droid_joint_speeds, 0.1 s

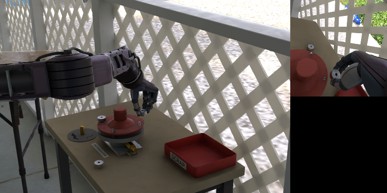R joints 113 67 -121 100 75 -48 37, 541 -317 118, 0 -1 -100, 100 6 0, 18, tips 12 24 105, 20 55 106, 5 54 105, -8 35 48, -18 35 43. Torso joints 626. Base. Camera -300 -1114 613, 68 64 -36, 67 -74 -3

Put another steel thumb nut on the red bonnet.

[-0.15, -0.01, -0.02, 0.10, -0.29, 0.09, 0.29, 0.96, 0.000, 0.000, 0.000, 0.000, 0.000, 0.000, 0.000, 0.000, 0.000, 0.000, 0.000, 0.000, -0.006, 0.017, -0.005, 0.000, 0.000, 0.000, 0.00]
